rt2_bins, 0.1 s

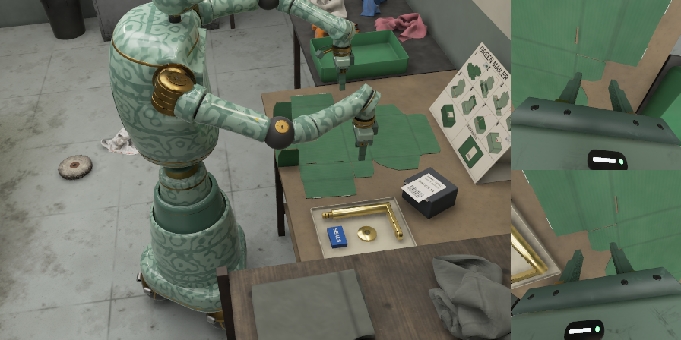R 610 -168 107, 0 8 -100, -1 100 8, 50. L 603 222 109, 1 -10 -100, -2 100 -10, 50. Base. Camera 311 -1563 1282, -2 75 -66, 100 -3 -6

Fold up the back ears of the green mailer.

0 128 128 128 128 128 128 139 128 128 128 128 128 128 138 128 128 128
